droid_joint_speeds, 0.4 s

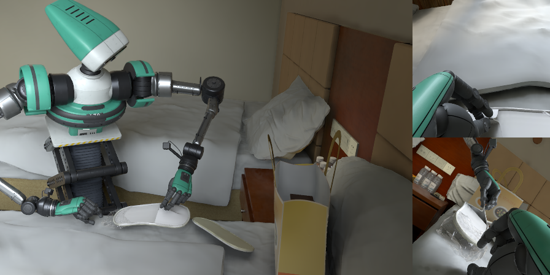R joints 47 66 -81 108 -151 -30 -165, 414 -77 29, 28 66 -70, 35 60 72, 14, tips 15 27 124, 15 67 126, 7 44 74, -10 40 66, -22 39 59. L joints 114 63 -121 110 90 -14 29, 549 130 104, -14 -48 -87, -94 35 -4, 0, tips 13 -40 124, 23 -52 126, 6 -54 125, -10 -43 56, -22 -42 51. Torso joints 69. Camera 1709 -420 819, -81 49 -34, 50 86 5

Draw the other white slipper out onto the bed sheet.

[0.00, 0.00, 0.00, 0.00, 0.00, 0.00, 0.00, 0.85, 0.000, 0.000, 0.000, 0.000, 0.000, 0.000, 0.000, 0.000, 0.000, 0.000, 0.000, 0.000, 0.000, 0.000, 0.000, -0.11, -0.03, 0.14, -0.09, 0.42, -0.04, -0.37, 1.00, 0.000, 0.000, 0.000, 0.000, 0.000, 0.000, 0.000, 0.000, 0.000, 0.000, 0.000, 0.000, 0.000, 0.000, 0.000, 0.000]
